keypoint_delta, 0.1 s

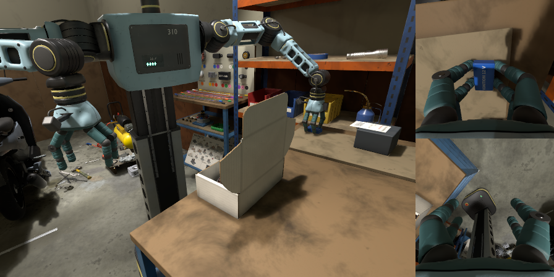R -286 226 455, 0 100 0, -100 0 -3, 87, tips 19 -52 131, 19 52 132, -19 51 131, -19 -51 131. L 457 376 953, 0 100 0, 76 0 65, 28, tips 18 21 130, 19 -24 132, -19 -23 132, -19 21 131. Base. Camera 1257, -2 39 92, 100 6 0

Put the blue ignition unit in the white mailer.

R500500500496500500505500500t500500500i500500500m500500500r500500500 L500456500489500491511500510t500467481i500549464m500549465r500453465 B500500500
